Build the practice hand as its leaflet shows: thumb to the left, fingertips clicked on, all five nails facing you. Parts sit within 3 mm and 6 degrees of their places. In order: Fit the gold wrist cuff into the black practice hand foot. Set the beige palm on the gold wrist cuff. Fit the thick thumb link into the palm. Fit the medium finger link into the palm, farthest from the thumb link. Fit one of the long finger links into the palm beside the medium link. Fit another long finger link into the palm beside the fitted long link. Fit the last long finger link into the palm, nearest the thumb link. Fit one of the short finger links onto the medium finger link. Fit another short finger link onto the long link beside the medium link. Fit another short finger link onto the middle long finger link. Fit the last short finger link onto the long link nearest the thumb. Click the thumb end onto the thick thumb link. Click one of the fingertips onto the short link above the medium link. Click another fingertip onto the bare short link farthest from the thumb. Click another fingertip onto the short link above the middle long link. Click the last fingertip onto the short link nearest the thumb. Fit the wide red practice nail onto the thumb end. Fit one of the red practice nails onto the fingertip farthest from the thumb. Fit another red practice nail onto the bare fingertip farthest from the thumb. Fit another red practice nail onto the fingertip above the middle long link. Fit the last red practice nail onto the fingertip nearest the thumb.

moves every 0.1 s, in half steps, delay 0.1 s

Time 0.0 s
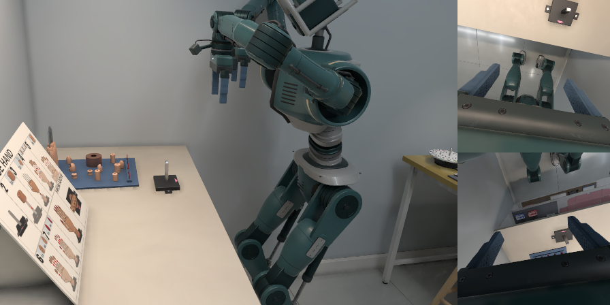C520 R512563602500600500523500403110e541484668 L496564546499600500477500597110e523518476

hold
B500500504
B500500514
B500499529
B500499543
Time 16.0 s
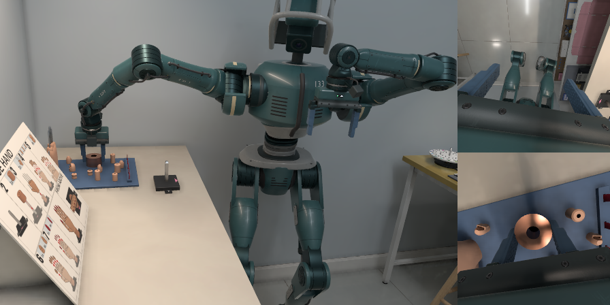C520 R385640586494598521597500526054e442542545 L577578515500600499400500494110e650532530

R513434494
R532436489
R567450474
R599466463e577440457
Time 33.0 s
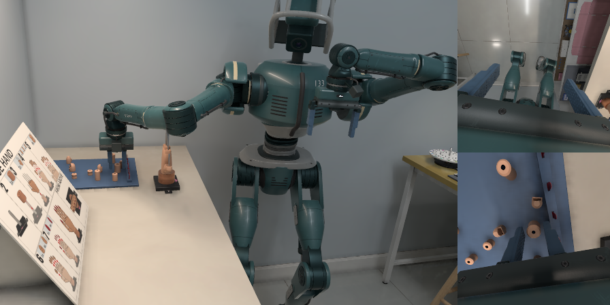C520 R410639572495599516596500527033e471574516 L577578515500600499400500494110e650532530

R500500500500500502478
hold
R500500500500500500500
R500500500
hold
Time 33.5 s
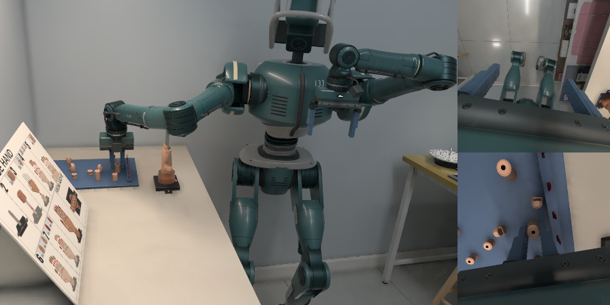C520 R410639572495599516596501527020e471574516 L577578515500600499400500494110e650532530

hold
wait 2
R500476500
R502448498
R514430490
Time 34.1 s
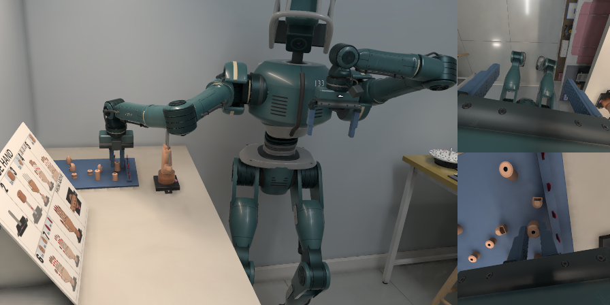C520 R410636572495599516596501527020e471574516 L577578515500600499400500494110e650532530

R530424478
R555426458
R580434440
R592438429
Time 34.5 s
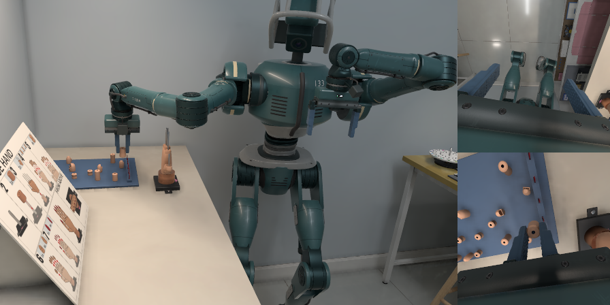C520 R418620566494599516596501527020e479566512 L577578515500600499400500494110e650532530

R594438428
R596440432
R597446436
R599462449
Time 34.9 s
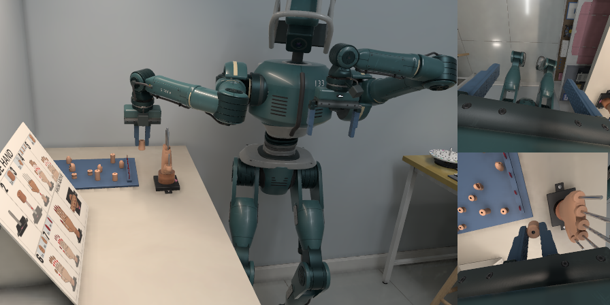C520 R438607551494599516596502527020e505561508 L577578515500600499400500494110e650532530

R597480462
R583494476
R563502487
R533504495
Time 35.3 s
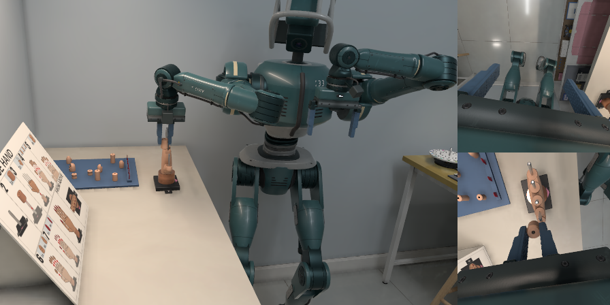C520 R457603543494599516596501527020e530561513 L577578515500600499400500494110e650532530

hold
hold
hold
R500510500
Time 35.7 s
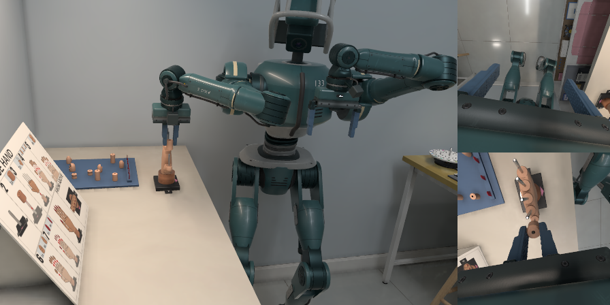C520 R460603543495599516596501527020e534562514 L577578515500600499400500494110e650532530

R498520498502500502500
R498526498
R500526500
R500536502
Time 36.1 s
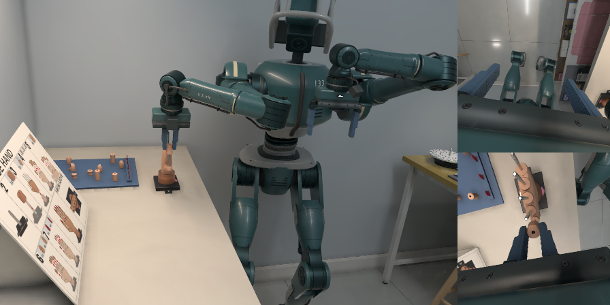C520 R459608543494598517596501527020e535564515 L577578515500600499400500494110e650532530

R500546502e502540502
R500542500e499548504
R502530500e497542506
R502516500e499524504
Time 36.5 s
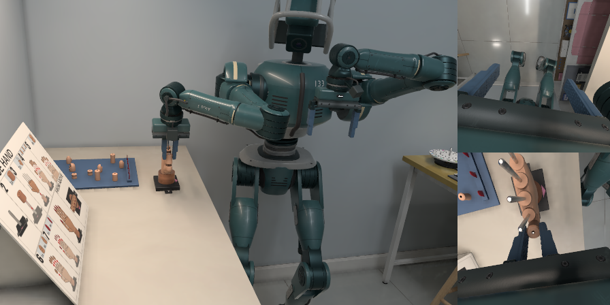C520 R459616543494598517596501527020e535572515 L577578515500600499400500494110e650532530

hold
hold
R500500500500500500510
hold
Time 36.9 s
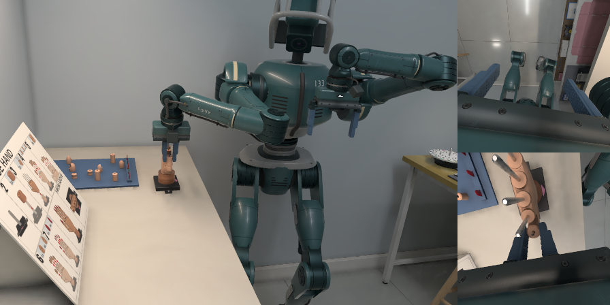C520 R460617543494598517596501527020e535575516 L577578515500600499400500494110e650532530

hold
hold
R500496500
R500476500
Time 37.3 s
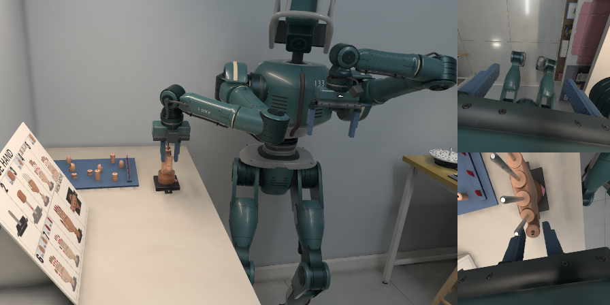C520 R460617543494598517596501527030e535575516 L577578515500600499400500494110e650532530

R496456499
R480456499
R458468499500500500497
R429488503502500500497
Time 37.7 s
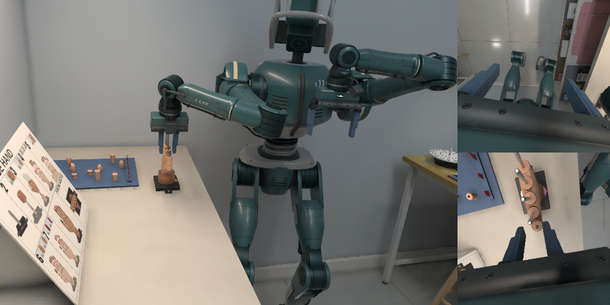C520 R457609543494598516596502527028e533571514 L577578515500600499400500494110e650532530

R410510508504500501500
R398534519506500501500
R395550526510500504500
R396560532512500504500
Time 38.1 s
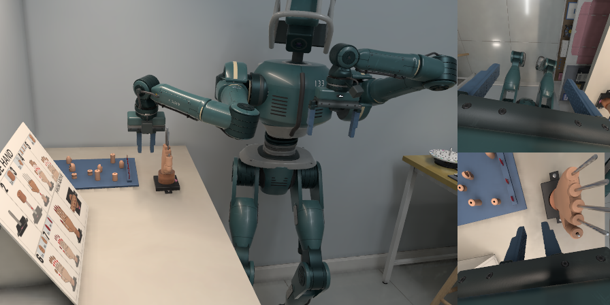C520 R438613546494598520596500527027e514571509 L577578515500600499400500494110e650532530

R399564535512500504500
R410560533510500504500
R423556528508500503500
R449546516506498503500
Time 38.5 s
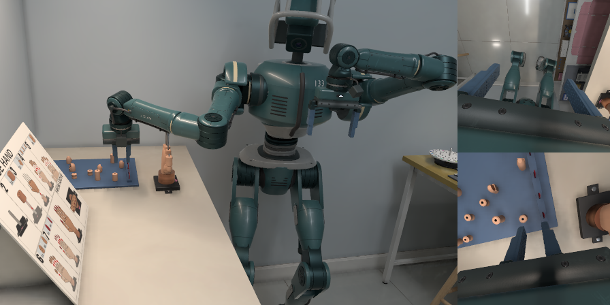C520 R417625553493596528596500526027e494580510 L577578515500600499400500494110e650532530

R477534507
R494518501
hold
hold
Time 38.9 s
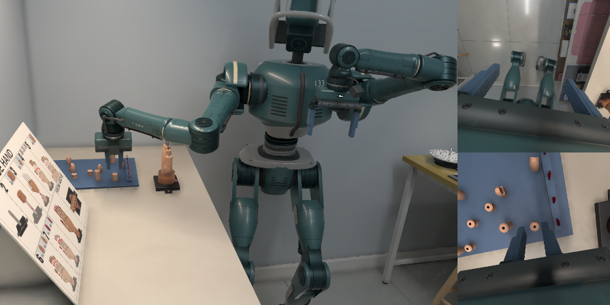C520 R413631554492595529596500527027e488584512 L577578515500600499400500494110e650532530

hold
R500520500
R500540500500502502500
R500548500
R500542500500500500500
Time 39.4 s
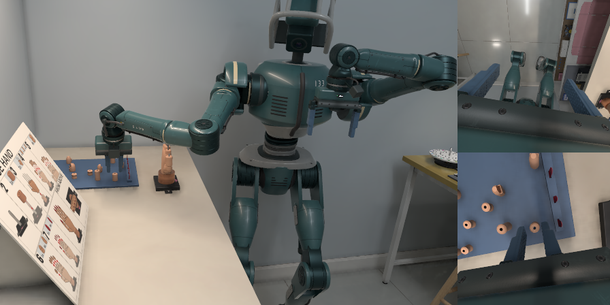C520 R412635554491595529596501527027e489586513 L577578515500600499400500494110e650532530

R502526500
hold
hold
R500498500500500500482
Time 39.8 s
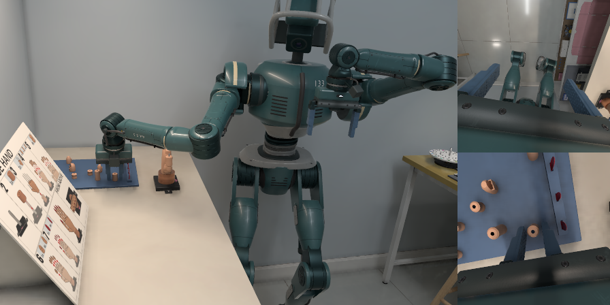C520 R413641554491595529596501527027e489589514 L577578515500600499400500494110e650532530

hold
R500500500
hold
hold
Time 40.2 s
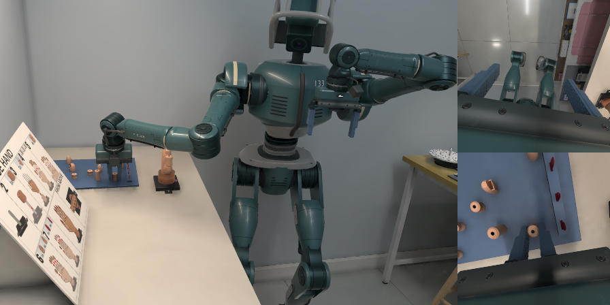C520 R413641554491595529596501527017e489589514 L577578515500600499400500494110e650532530

hold
R500478500
R500452500
R508428503
R519418505
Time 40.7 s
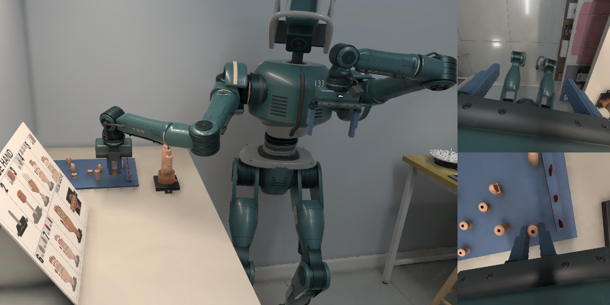C520 R413635555491595529596501527017e489586513 L577578515500600499400500494110e650532530

R541408510
R562402518
R574400522
R576400522
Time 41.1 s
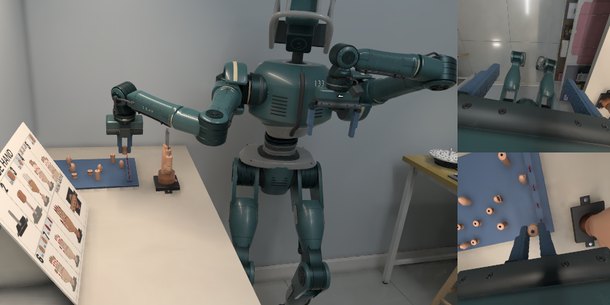C520 R421617557491595529596501527017e494577510 L577578515500600499400500494110e650532530

R579406522
R581416523
R581438523
R579464522
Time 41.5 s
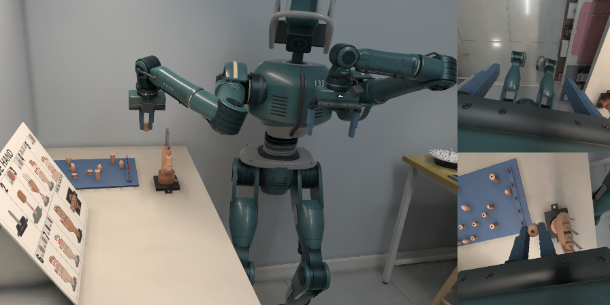C520 R439596562490595529596502527017e504568508 L577578515500600499400500494110e650532530

R570486519
R554498516
R529504511
R510502504
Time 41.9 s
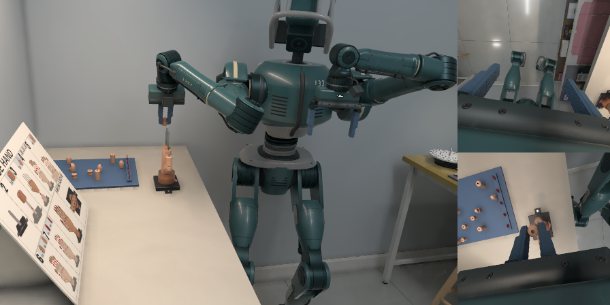C520 R453593566491595529596501527017e515567509 L577578515500600499400500494110e650532530

hold
hold
R500510500
R500520500
